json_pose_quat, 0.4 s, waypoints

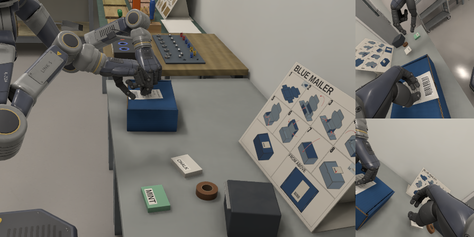R 437 -199 174, 43 0 -90, 90 1 43, 17, tips 15 31 125, 24 63 126, 6 63 125, -10 40 66, -22 39 60. L 493 6 92, 0 0 -100, -18 98 0, 8, tips 15 -35 124, 24 -58 125, 6 -58 125, -10 -40 66, -21 -39 60. Base. Camera 254 -1266 649, 25 86 -45, 97 -24 7
{"right": {"position": [0.437, -0.199, 0.174], "rotation": [0.154, 0.687, 0.693, 0.155], "gripper": 0.017, "thumb": [0.015, 0.031, 0.125], "index": [0.024, 0.063, 0.126], "middle": [0.006, 0.063, 0.125], "ring": [-0.010, 0.040, 0.066], "little": [-0.022, 0.039, 0.060]}, "left": {"position": [0.493, 0.006, 0.092], "rotation": [0.000, 0.089, -0.996, 0.001], "gripper": 0.008, "thumb": [0.015, -0.035, 0.124], "index": [0.024, -0.058, 0.125], "middle": [0.006, -0.058, 0.125], "ring": [-0.010, -0.040, 0.066], "little": [-0.021, -0.039, 0.060]}, "base": [0.000, 0.000, 0.000]}

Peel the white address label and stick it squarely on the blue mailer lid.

{"right": {"position": [0.438, -0.199, 0.174], "gripper": 0.035, "thumb": [0.015, 0.019, 0.125], "index": [0.024, 0.075, 0.125], "middle": [0.006, 0.075, 0.126], "little": [-0.021, 0.039, 0.059]}, "left": {"position": [0.493, 0.006, 0.097], "rotation": [0.004, 0.089, -0.996, -0.001], "gripper": 0.030, "thumb": [0.015, -0.020, 0.125], "index": [0.024, -0.074, 0.126], "middle": [0.007, -0.073, 0.126], "little": [-0.021, -0.039, 0.059]}}
